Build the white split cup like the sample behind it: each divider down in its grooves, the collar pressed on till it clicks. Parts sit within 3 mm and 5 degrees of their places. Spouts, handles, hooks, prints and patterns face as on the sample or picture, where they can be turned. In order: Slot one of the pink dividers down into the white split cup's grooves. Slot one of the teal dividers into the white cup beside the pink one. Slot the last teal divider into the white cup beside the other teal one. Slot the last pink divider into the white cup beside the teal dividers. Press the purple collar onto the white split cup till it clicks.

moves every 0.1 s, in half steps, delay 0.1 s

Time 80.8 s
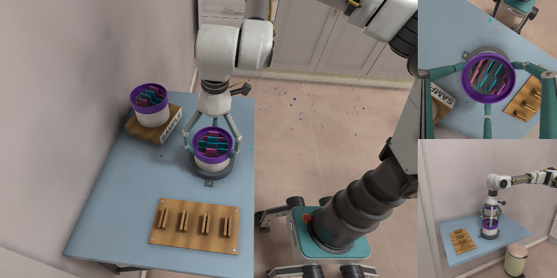C552 R501634348499600499486499401106t500443698i552531699m448530700e542551430

R504506498
R502510498
R502510498
R502506498
hold
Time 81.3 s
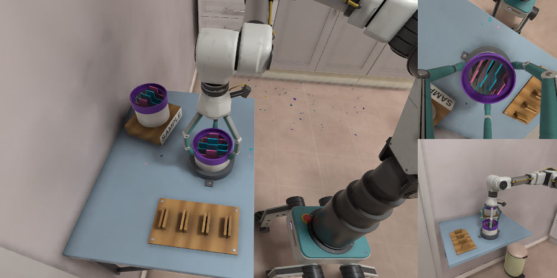C552 R501636348500600499486499401106t500443698i552531699m448530700e542552431

R502496498
Re502496502
hold
hold
hold
R502498500t500521499i473484498m527484498
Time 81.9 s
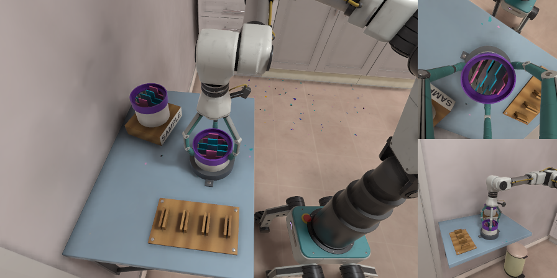C552 R501636348499600499486499401106t500443698i552531699m448530700e542552430

Rt500501500i500500501m500500501
Rt500499500i501500500m499500500
Rt500498500i501500500m499500500
Rt500498500i501500500m499500500
Rt500498500i501501500m498501500
Rt500490501i507503500m493504500
Rt500486501i511506500m489506500
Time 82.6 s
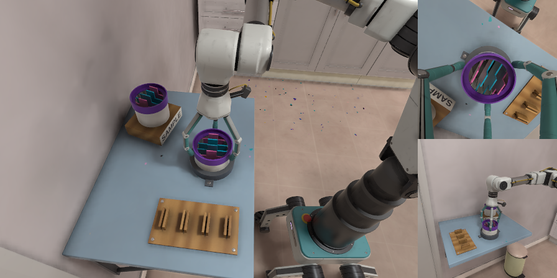C552 R501636348499600499486499401113t500439699i555533700m445533700e542552431

Rt500487501i511505500m489505500
Ri505502500m495502500
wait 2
R502490498
R502476498
R504452498500500502500
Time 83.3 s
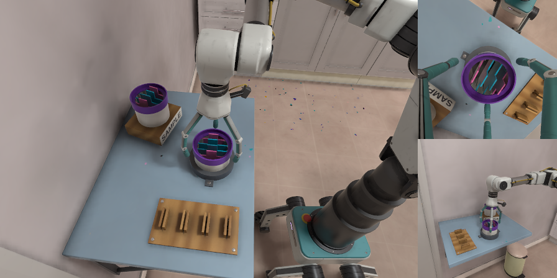C552 R501636348499600499486499401139t500424700i566538700m435538700e542552431

R506428498499500508500
R508410497496500518500e526460524
R510402499492500529500e539456539
R512404499491500535500
R514416501491500535500
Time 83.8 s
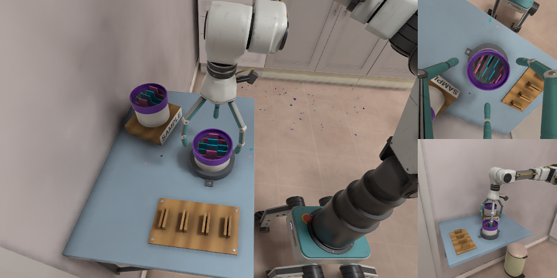C552 R501620348489599497486495401139t500424700i566538700m435538700e548544435

R512432499493500531500
R508450499494500525500
R506468498495500516500
R504482498
hold
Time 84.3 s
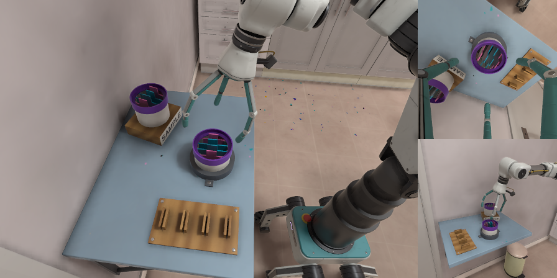C552 R501609348471595492488488402139t500424700i566538700m435538700e553541441

hold
hold
hold
hold
hold
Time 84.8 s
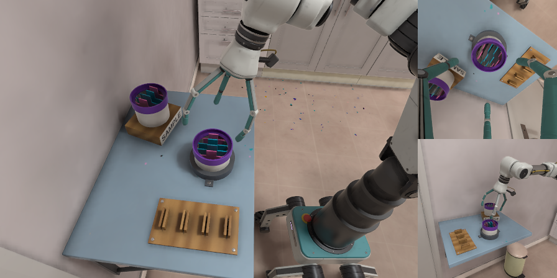C552 R501608348470595491488487402139t500424700i566538700m435538700e553541441

hold
hold
hold
hold
hold
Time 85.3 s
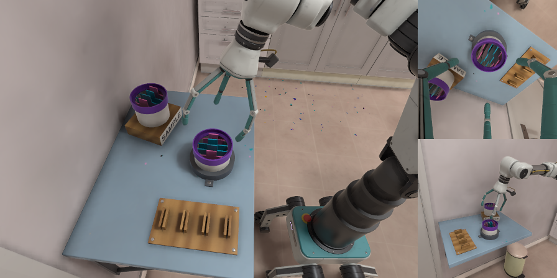C552 R501608348470595491488487402139t500424700i566538700m435538700e553541441

done
